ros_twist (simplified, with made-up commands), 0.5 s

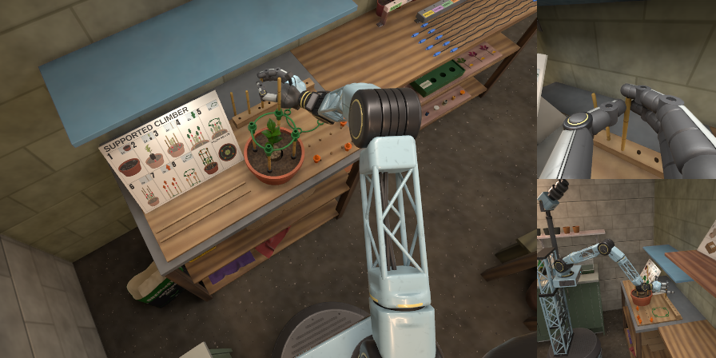R 1010 -152 1060, 88 44 -20, 44 -90 0, 4, tips 0 -13 174, 30 -1 173, 0 15 179, -30 102 173. Base. Camera 209 182 2051, 40 -16 -90, -44 -90 -3

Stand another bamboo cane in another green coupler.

twist: {linear: {x: -0.155, y: -0.087, z: 0.128}, angular: {x: 0.00, y: 0.00, z: -0.07}}
gripper: {position: 0.000}
thumb: {thumb_x: 0.000, thumb_y: 0.000, thumb_z: 0.000}
index: {index_x: 0.000, index_y: 0.000, index_z: 0.000}
middle: {middle_x: 0.000, middle_y: 0.000, middle_z: 0.000}
ring: {ring_x: 0.000, ring_y: -0.007, ring_z: 0.004}
cmd_vel: {linear: {x: 0.000, y: 0.000}, angular: {z: 0.000}}
